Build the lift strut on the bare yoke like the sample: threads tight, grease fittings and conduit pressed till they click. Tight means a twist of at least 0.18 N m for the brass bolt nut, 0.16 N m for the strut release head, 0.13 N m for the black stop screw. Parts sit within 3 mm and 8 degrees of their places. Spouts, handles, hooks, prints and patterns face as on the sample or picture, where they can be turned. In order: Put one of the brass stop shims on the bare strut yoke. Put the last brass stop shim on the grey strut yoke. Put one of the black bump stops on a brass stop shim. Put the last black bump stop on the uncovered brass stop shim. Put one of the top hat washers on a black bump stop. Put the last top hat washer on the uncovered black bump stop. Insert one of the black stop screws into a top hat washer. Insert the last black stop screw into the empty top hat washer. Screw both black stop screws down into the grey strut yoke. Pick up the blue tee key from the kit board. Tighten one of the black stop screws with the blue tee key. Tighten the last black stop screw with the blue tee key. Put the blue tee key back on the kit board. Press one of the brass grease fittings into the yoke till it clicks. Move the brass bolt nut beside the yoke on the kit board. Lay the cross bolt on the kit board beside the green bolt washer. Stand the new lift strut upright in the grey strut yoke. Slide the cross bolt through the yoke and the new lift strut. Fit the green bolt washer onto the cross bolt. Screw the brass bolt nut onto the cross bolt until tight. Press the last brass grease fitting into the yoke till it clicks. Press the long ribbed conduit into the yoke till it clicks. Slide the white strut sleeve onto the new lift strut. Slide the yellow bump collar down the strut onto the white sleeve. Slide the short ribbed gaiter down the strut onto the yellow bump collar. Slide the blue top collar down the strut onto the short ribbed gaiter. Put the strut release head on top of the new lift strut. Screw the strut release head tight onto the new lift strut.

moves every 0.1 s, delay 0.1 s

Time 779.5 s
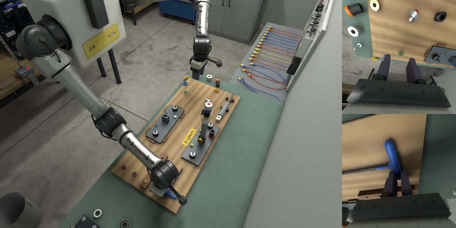C551 R488713323487599508447500415013e437670378 L536680462500600500447500415040e536600537

hold
hold
hold
R501499499
R501498499500499500500
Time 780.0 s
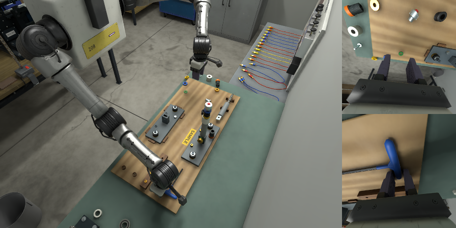C551 R488713323486599508447499415024e437670378 L536680462500600500447500415040e536600537

R500496500500498499500
R499492501500493498500
R499488502501486498500
R498485504502477497500
R495484507502469495500
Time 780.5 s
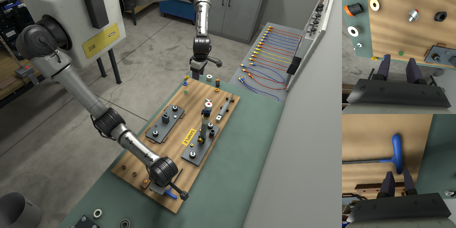C551 R487709324487599507461501408024e435670378 L536680462500600500447500415040e536600537

R492486511502464495500
R491488514502462495500
R491489514502463495500
R492490513501465495500e474509492
R492492513500466496500e463505474
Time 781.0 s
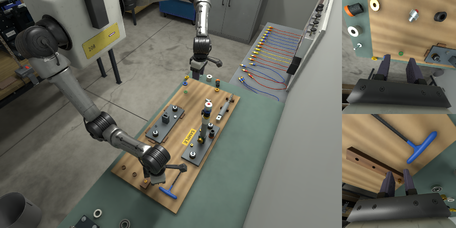C551 R483701330494600503527505404024e425676377 L536680462500600500447500415040e536600537

R490494514500465497500e461503471
R489497514500465497500
R492502513500468497500
R495506510500474497500
R497506504500484498500
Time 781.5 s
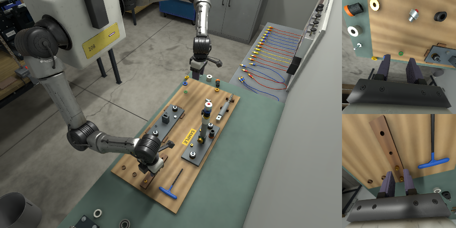C551 R479700338498600500579501438024e408678367 L536680462500600500447500415040e536600537

R499505501500492499500
R500503500500497500500
hold
hold
hold
hold
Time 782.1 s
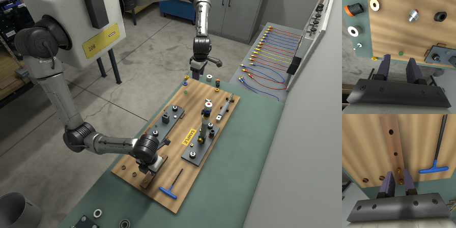C551 R478702338500600500585500448024e405678366 L536680462500600500447500415040e536600537

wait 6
R500499500
hold
hold
R500504500
R500509500500499500500
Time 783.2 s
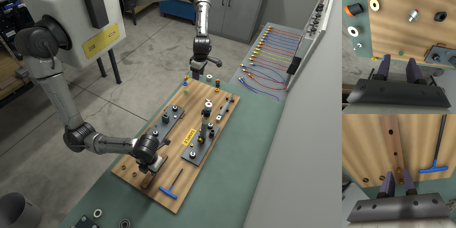C551 R478701338500600500585500448024e405678366 L536680462500600500447500415040e536600537

R500514500
R500515500
R500511500
R500507500
R500504500
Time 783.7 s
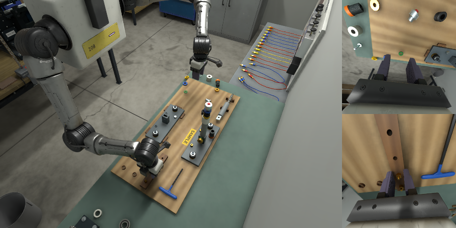C551 R478708338500600500586500449024e404679367 L536680462500600500447500415040e536600537

R500503500
hold
hold
R500500500500500500476
hold
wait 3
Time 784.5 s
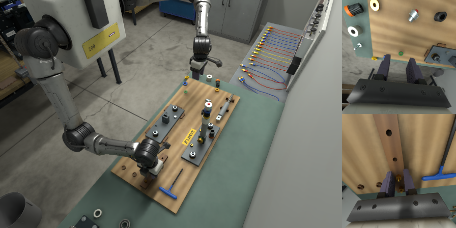C551 R478709338500600500586500449024e403679367 L536680462500600500447500415040e536600537

hold
hold
hold
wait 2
R500495500
R500489500
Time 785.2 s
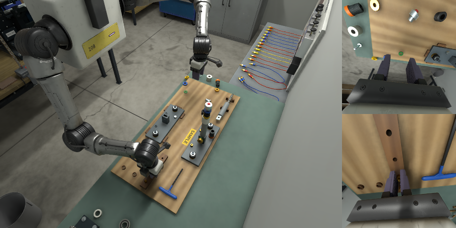C551 R478709338500600500586500449010e403679367 L536680462500600500447500415040e536600537

R501478500500504500500
R502467503500508500500
R504460511500512500500e502488477
R504460519500515500500e493475452
R503467529500516501500e495472453
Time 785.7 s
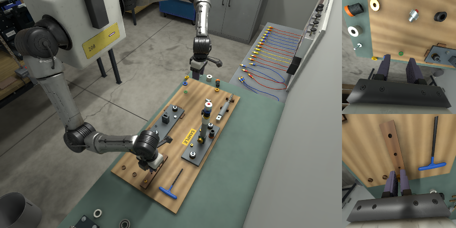C551 R479695341500600499580499439010e405676363 L536680462500600500447500415040e536600537

R505477541501518501500e503478470
R508488551501518500500e510488487
R509496554501518500500e514495498
R509500553501519500500e518499505
R509500552501519500500e520500509
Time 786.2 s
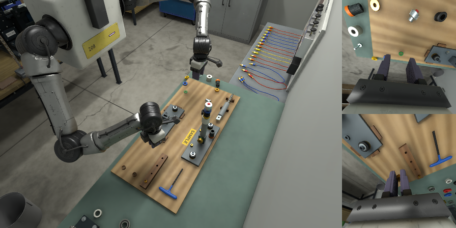C551 R483684363499600499556499417010e408667349 L536680462500600500447500415040e536600537

R510501553501518500500e523501511
R510500553501518500500e524500513
R509500553500518500500e526500516
R509500552500518500500e526500519
R509502552501518500500e526502523 L500500500
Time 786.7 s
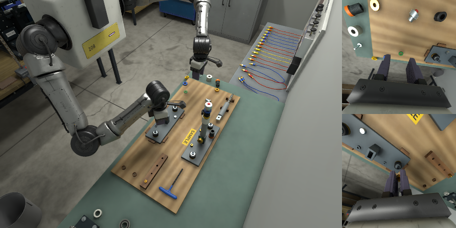C551 R488684391499600499524499403010e420667356 L536679462500600500447500415040e536600536

R509504551501519500500e524503527
R508513548500519500500e521501523
R508524543500518500500e518498515
R505535530500517500500e511496506
R503541518500516500500e501502505
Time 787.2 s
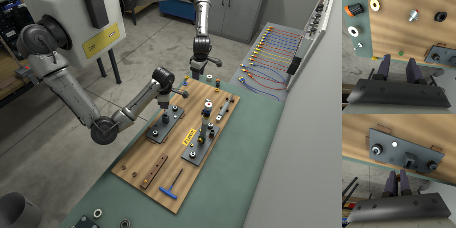C551 R492690418499600500490499401010e433667367 L536680462500600500447500415040e536600536

R501533508501512499500e494506506
R499522503501507499500
R500510499
hold
hold
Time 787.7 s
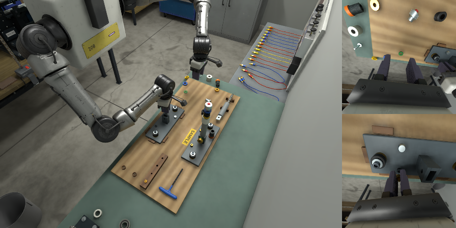C551 R493705423500600500472500404010e432669370 L536680462500600500447500415040e536600536

R500500500
hold
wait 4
R500501500
R500503500
R500505500
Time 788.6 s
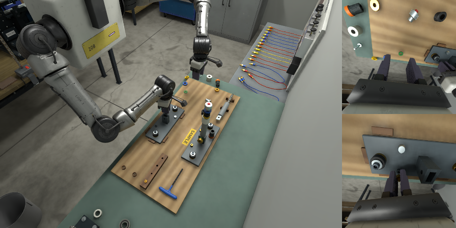C551 R493705423500600500472500404010e432669370 L536679462500600500447500415040e536600536

R500505499
R500506499
R500506500
hold
hold
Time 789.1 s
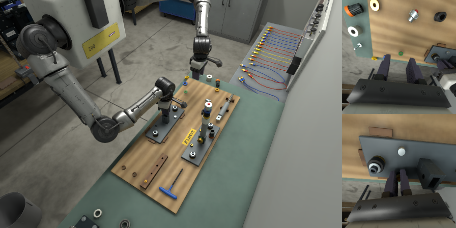C551 R493708423500600500472500404010e431670370 L536679462500600500447500415040e536600536

hold
R499503500
R499506500
R499507500
R499509500
R499509500
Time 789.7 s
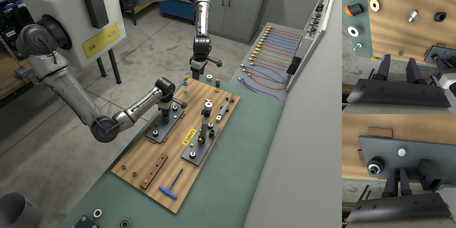C551 R493708423500600500472500404010e431670370 L536679462500600500447500415040e536600536

hold
hold
R499505500
R499501500
R499500500
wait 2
R499500500500500501510
